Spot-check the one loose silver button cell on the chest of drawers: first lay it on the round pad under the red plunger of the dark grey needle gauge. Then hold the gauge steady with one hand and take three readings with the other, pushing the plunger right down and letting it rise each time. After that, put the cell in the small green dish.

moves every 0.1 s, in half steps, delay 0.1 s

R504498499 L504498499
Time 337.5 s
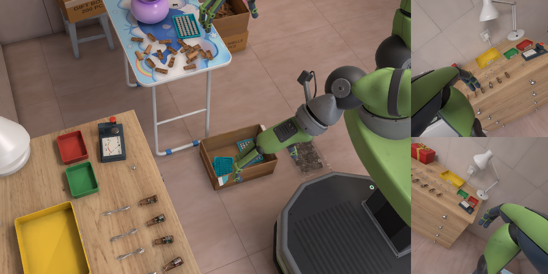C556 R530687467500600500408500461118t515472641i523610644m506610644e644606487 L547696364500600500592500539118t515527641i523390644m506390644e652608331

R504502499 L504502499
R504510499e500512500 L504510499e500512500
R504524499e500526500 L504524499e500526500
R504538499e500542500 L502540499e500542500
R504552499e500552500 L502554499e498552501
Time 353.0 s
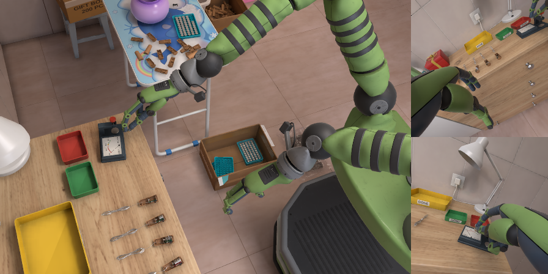C556 R475743419471590468406466491000t523582634i527598645m505530567e592662481 L545738364499600502592500539077t520482647i523390644m506390644e651651331

R485516557460524492500i500498500 L382492525540502519500
R484520554455522491500 L373494528543504522500
R484522549453520492500 L369496531545504521500
R485524545453520492500 L368498534545504523500
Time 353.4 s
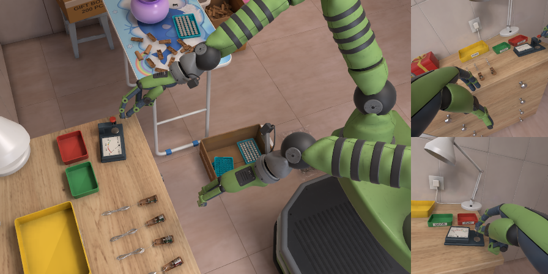C556 R472745428469584455405472512000t524582634i527597645m505530567e591667491 L528737369491597520593501537077t520482647i523390644m506390644e642655329

R484530535458518493500 L369500538543502522500
R481538527465516495500 L368502540540502521500
R479546513473512496500 L369504544538502519500
R480550498 L368506548535502518500
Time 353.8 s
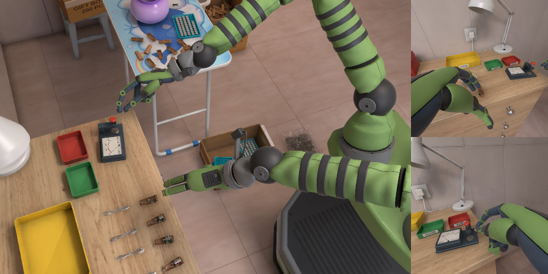C556 R469749433468573440406481528000t524582634i527597645m505530567e588678504 L507737376481589542593503536077t520482647i523390644m506390644e629665327

R484544488 L371508550535502518500
L372510552533502519500
L372512554533502519500
L375514557533502517500
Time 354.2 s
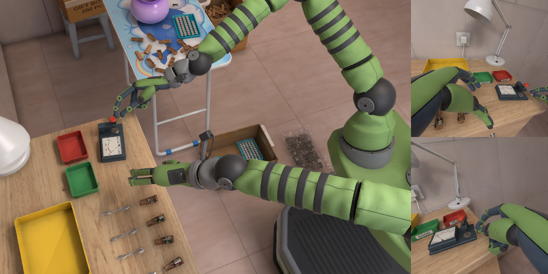C556 R466757433466569436407484532000t524582634i527597645m505530567e583688509 L482738386474576559594505535077t520482647i523390644m506390644e609686328

L388514551530502516500
L408512542525502513500
L437508526518500509500
L466504513
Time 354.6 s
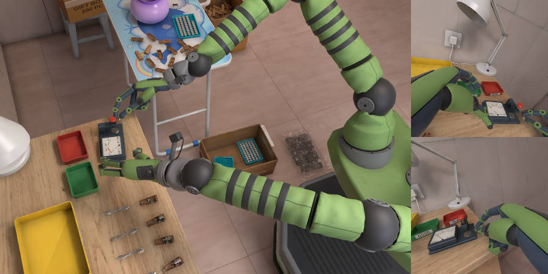C556 R466757432466569436407484532000t524582634i527597645m505530567e583688509 L465739394470564571594506534077t520482647i523390644m506390644e597707335

hold
hold
hold
hold
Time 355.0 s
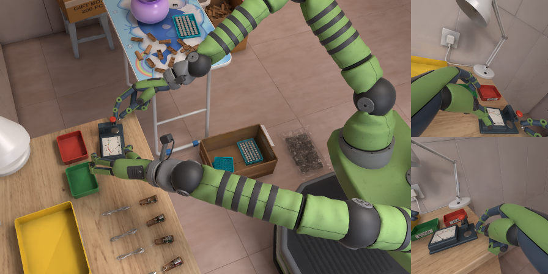C556 R466757432466569436407484532000t524582634i527597645m505530567e583688509 L461740395469562572593507535077t520482647i523390644m506390644e596710337

R502498499
hold
R499502492
R494508481500502500500e481524500
R488514470e473528496
R490512468e472526492
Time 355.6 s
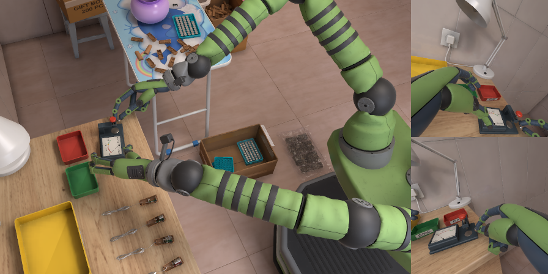C556 R465758431466569436407484532000t524582634i527597645m505530567e582689509 L461740395468562572593507535077t520482647i523390644m506390644e596710337

R491508471e475518489
R496504476e482512491
R499502484e487510494
Re492506496
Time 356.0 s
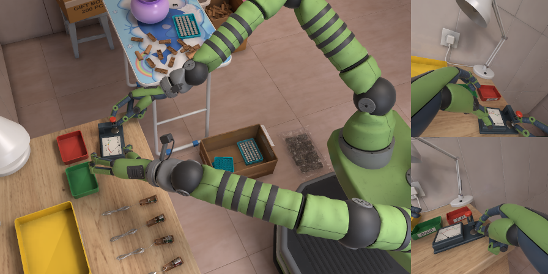C556 R463760427466569436407484533000t524582634i527597645m505530567e579692508 L461740395468562572593507535077t520482647i523390644m506390644e596710337

hold
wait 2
R501498497
Rt500501499i500503500
Rt499501499i499503500
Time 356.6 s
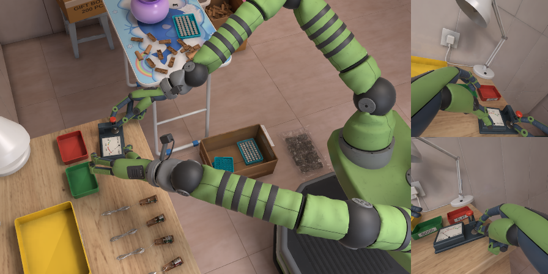C556 R463760426466569436407484533000t524582634i527597645m505530567e578693508 L461740395468562572593507535077t520482647i523390644m506390644e596710337

Ri499503500
Ri500503500
Ri501502500
Rt501500500i499503500
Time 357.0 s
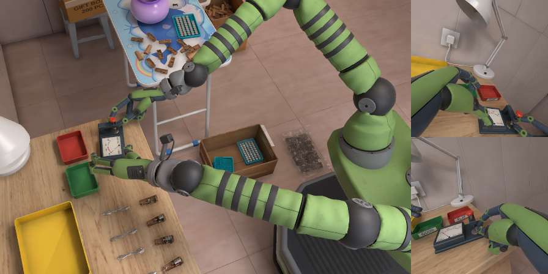C556 R463760426466569436407484533000t523583633i527601645m505530567e578693508 L461740395468562572593507535077t520482647i523390644m506390644e596710337

hold
Ri499502499
Ri499501499
Ri499501499
Ri499501500
Ri499501500
Ri499501500
Ri499500500
Ri499500500
R499494504
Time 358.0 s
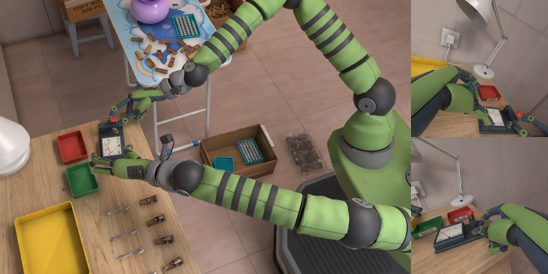C556 R463760426466569436407484533000t524583633i524605644m505530567e578693508 L461740395468562572593507535077t520482647i523390644m506390644e596710337

R497492509
R497492509i499500500
hold
hold
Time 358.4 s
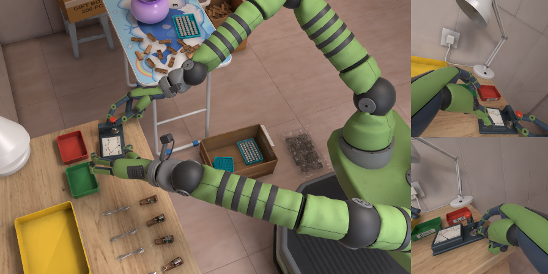C556 R462759427466569436407484533000t524583633i523606644m505530567e578692507 L461740395468562572593507535077t520482647i523390644m506390644e596710337

hold
R502496499i501495501
hold
hold
Ri500498500
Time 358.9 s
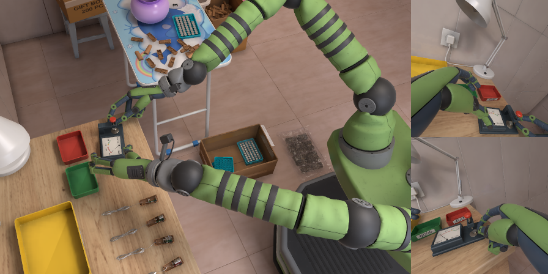C556 R462759427466569436407484533000t524583633i524601645m505530567e578692507 L461740395468562572593507535077t520482647i523390644m506390644e596710337

hold
hold
Ri500499500
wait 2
R503498495
R504498492
R505498488
R506498487
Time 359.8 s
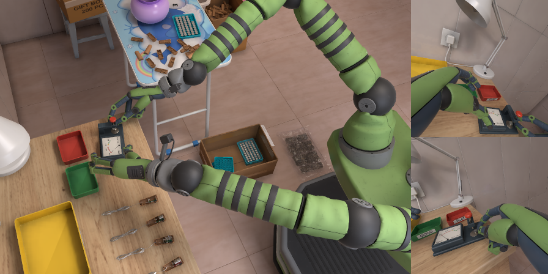C556 R462759427466569436407484533000t524583633i524599645m505530567e578692507 L461740395468562572593507535077t520482647i523390644m506390644e596710337

hold
hold
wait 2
Ri499506499
hold
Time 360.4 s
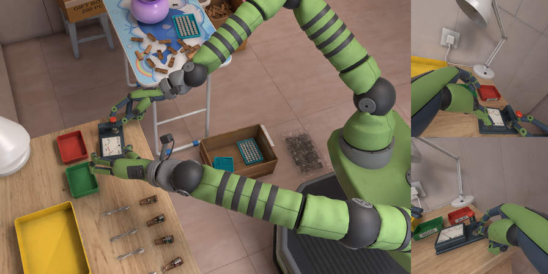C556 R463759425466569436407484533000t524583633i524599645m505530567e578692507 L461740395468562572593507535077t520482647i523390644m506390644e596710337

Ri500506499
Ri500503500
Ri500502500
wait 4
R508496498
R512498498
